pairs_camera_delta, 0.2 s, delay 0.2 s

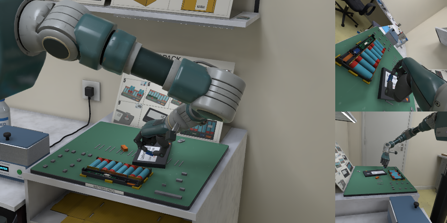R -53 128 1452, -11 79 60, -91 -33 27, 10, tips 17 29 107, 18 64 108, 6 45 63, -10 42 56, -22 41 51. Base. Camera 677, 4 -94 -34

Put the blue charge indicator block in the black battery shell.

position x=-63 y=+26 z=-78 rotation rx=+0.1 ry=-0.5 rz=+0.1 grip=-10 thumb thumb_x=+0 thumb_y=+5 thumb_z=-3 index index_x=+1 index_y=-8 index_z=-4 middle middle_x=+0 middle_y=+0 middle_z=+0 ring ring_x=+0 ring_y=+0 ring_z=+0 little little_x=+1 little_y=-1 little_z=+0 | base forward=+0 left=+0 turn_left=+0.0
